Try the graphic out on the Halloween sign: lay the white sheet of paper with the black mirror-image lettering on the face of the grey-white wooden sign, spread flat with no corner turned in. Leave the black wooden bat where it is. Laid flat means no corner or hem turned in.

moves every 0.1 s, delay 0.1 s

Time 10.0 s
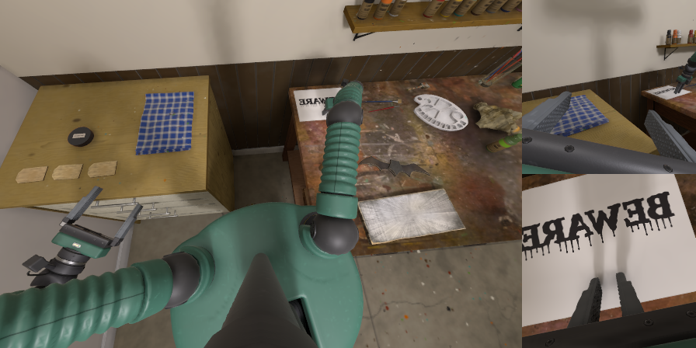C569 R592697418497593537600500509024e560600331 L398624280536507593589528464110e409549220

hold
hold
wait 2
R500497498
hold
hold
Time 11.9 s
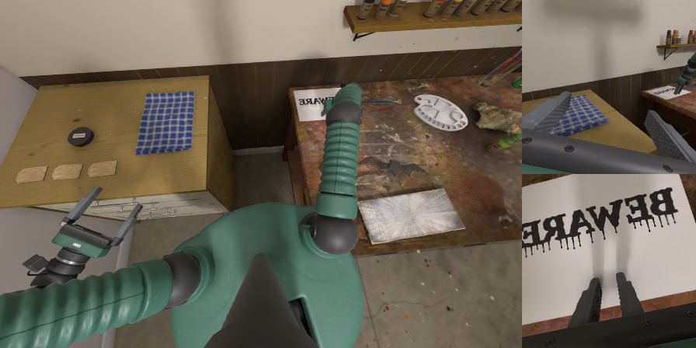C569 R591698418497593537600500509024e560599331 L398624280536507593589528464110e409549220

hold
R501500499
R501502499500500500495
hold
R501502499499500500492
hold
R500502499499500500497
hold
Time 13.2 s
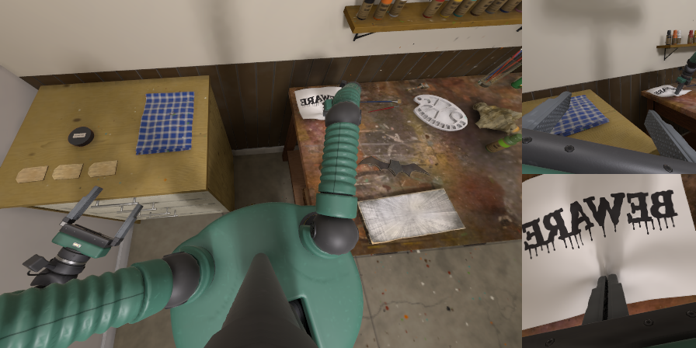C569 R591698418497593536600500509002e560601332 L398624280536507593589528464110e409550220

hold
hold
R501501499
R501501499499500501500
hold
R501500499
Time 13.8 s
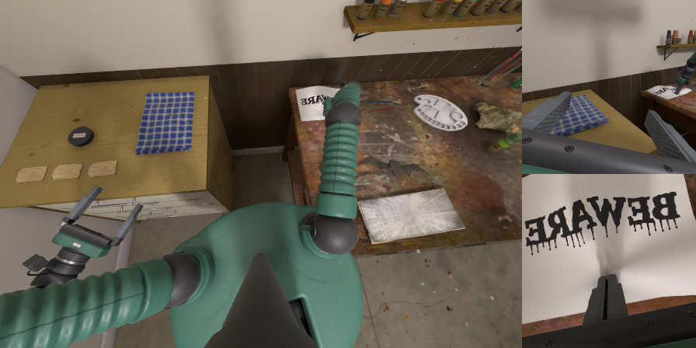C569 R591698418496594535600500510002e560602331 L398624280536507593589528464110e409549220

hold
hold
hold
R502490498
R504478495
R506464492
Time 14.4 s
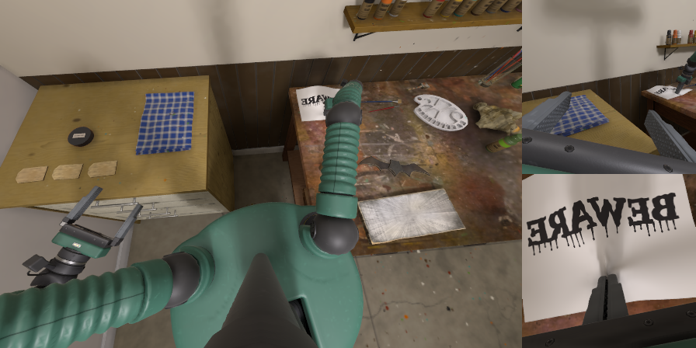C569 R592696417496594535600500510002e560601331 L398624280536507593589528464110e409549220

R508456488
R512452484
R515452481
R518453478
R519456476499498500500
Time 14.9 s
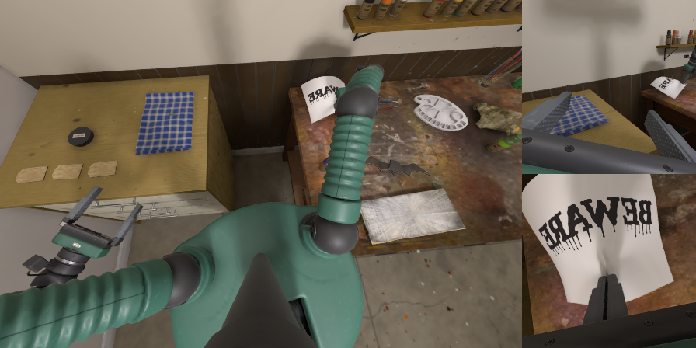C569 R597673410496593535600500510002e559583326 L398624280536507593589528464110e409549220

R522459473499497500500
R524461470499496500500
R526464468500496500500
R527468466500496500500
R528471464499496500500
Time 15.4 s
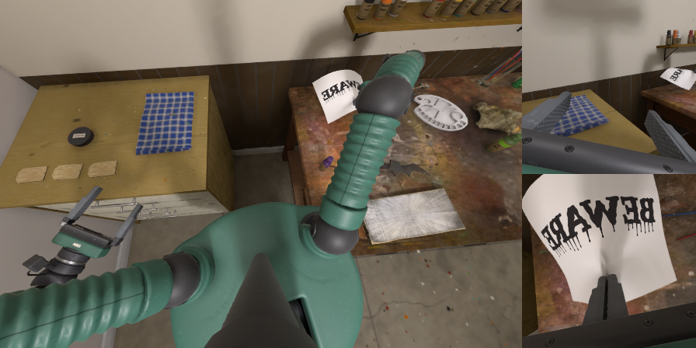C569 R611652394494593535599500516002e564566314 L398624280536507593589528464110e409549220

R529473464499496500500
R530475463499496500500
R531477462499497500500
R531479461499497500500
R531482461500496500500
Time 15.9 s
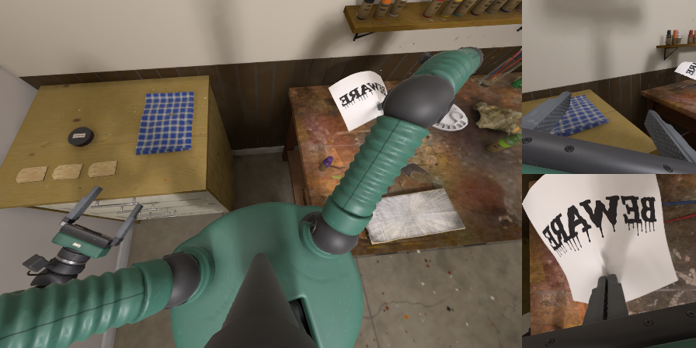C569 R626639374493594534597500522002e571559305 L398624280536507593589528464110e409549220

R532483460500496500500
R532485460500496500500
R531486461499496500500
R529488463499497500500
R524491469500497500500
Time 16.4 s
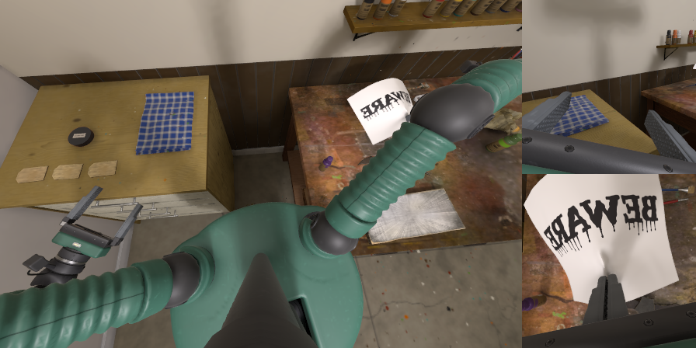C569 R643632354490594533596500529002e580558298 L398624280536507593589528464110e409549220

R518494477
R509496487
R503498495
hold
hold
